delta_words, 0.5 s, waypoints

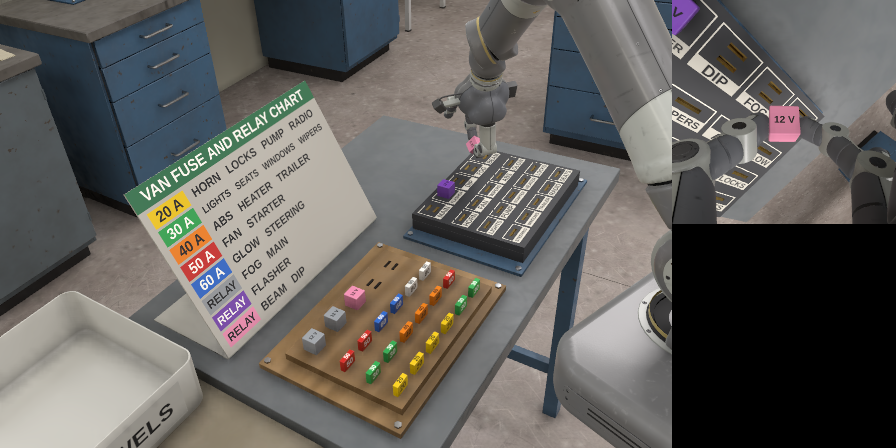R 232 708 1250, -1 93 36, -17 -35 92, 21, tips 0 -23 175, 30 96 176, 0 21 177, -30 95 176. Camera 799, -5 58 81, 100 9 0

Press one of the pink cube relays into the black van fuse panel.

R right 20 down 1 away 30 tipnear 1 cw 11 tipleft 17 close 15t500518493i500500500m500473488r500500500
